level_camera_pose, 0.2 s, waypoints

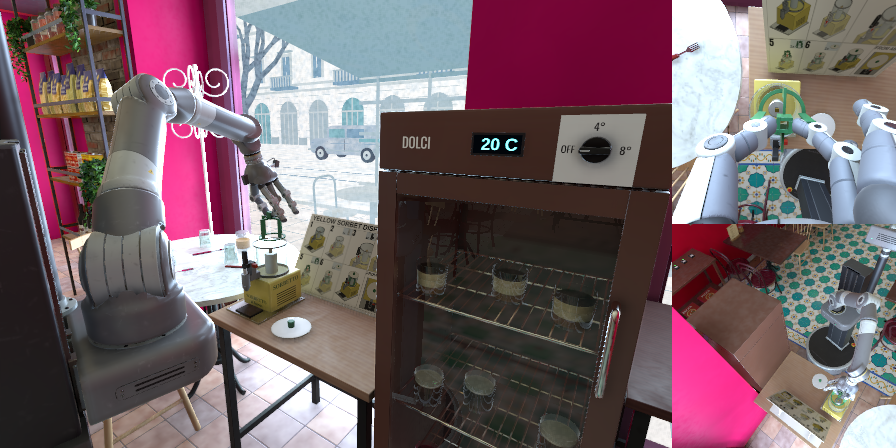R -233 289 1262, 19 97 18, 79 -4 -62, 16, tips 0 -20 176, 30 94 177, 0 19 178, -30 95 176. Base. Camera 639, 0 26 97, 100 1 0
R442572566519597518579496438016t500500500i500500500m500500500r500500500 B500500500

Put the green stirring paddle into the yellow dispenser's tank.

R440574567519597518579496438001t500506497m500489496
